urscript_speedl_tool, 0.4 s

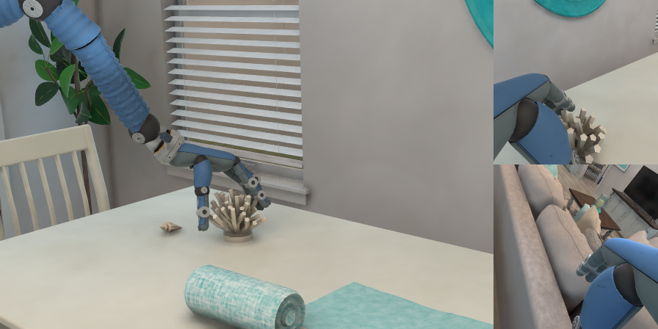R -1088 385 1395, 0 100 0, 0 0 -100, 154, tips 26 -17 196, 37 167 199, 7 168 200, -22 168 194. L -62 600 1975, 30 92 -26, -85 14 -52, 154, tips 27 15 197, 37 -168 198, 7 -164 200, -22 -164 194. Camera 678, -1 23 97, 100 4 0

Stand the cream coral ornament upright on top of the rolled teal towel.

speedl(in_tool([0.000, 0.000, 0.000, 0.00, 0.00, 0.00]), a=5) # right
rq_move(0) # right
set_thumb([0.000, 0.000, 0.000]) # right
set_index([0.000, 0.000, 0.000]) # right
set_middle([0.000, 0.000, 0.000]) # right
set_ring([0.000, 0.000, 0.000]) # right
speedl(in_tool([0.000, 0.000, 0.000, 0.00, 0.00, 0.00]), a=5) # left
rq_move(18) # left
set_thumb([0.000, -0.019, 0.000]) # left
set_index([0.000, 0.000, 0.000]) # left
set_middle([0.000, 0.017, 0.000]) # left
set_ring([0.000, 0.018, 0.000]) # left
